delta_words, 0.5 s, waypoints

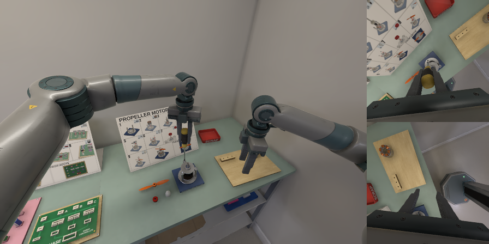R 249 479 385, 0 100 0, -15 0 -99, 56. L 6 437 488, 0 100 -1, 98 0 -21, 29. Base. Camera 667, 0 57 82, 100 0 0

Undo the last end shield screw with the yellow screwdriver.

R right 0 L left 1 up 1 near 1 ccw 63 close 10 B500500500
